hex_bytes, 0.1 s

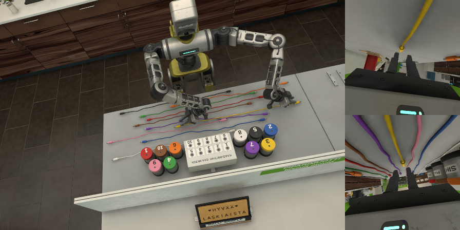R -164 1308 685, -77 62 -17, 22 0 -98, 21. L 525 1310 779, 78 62 13, -16 0 99, 21. Base. Camera 1351, -15 86 49, 99 17 0

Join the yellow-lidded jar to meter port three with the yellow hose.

808801807800800800CDF7FA7F680F800800800CE6800800800
